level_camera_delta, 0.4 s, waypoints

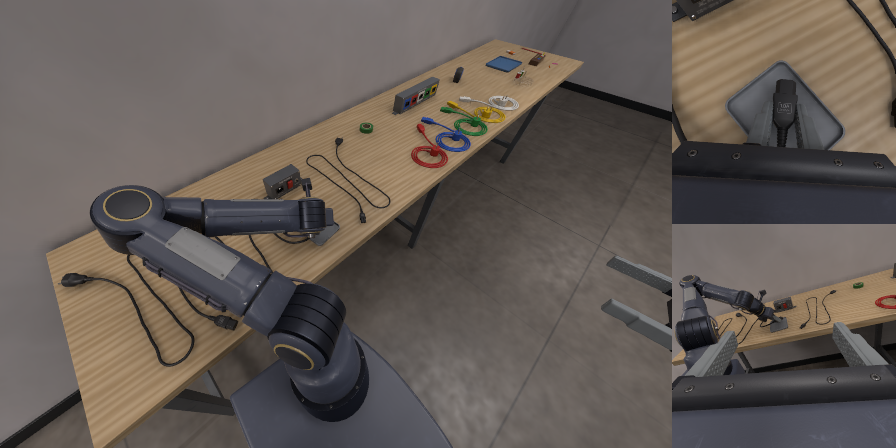R 430 364 170, -72 7 69, 69 20 70, 110. L -69 613 502, -5 80 60, 100 0 9, 24. Camera 648, 0 78 62, 100 0 0

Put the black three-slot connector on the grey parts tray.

R500500500500500500500 L500513500500500500476
